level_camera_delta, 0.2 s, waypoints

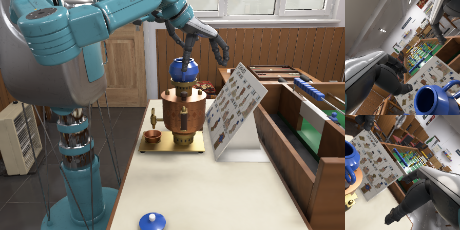R 87 169 752, 8 100 3, 95 -9 30, 96, tips 15 -12 123, 24 103 125, 6 106 126. L 54 126 935, 50 86 8, -87 50 5, 30, tips 15 -23 125, 24 -72 126, 6 -64 123. Base. Camera 529, 0 40 92, 100 1 0

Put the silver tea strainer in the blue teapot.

R500500500t500500500i500502500m500500500 L500500500500500500529t500531499i494472499m500521461 B500500500
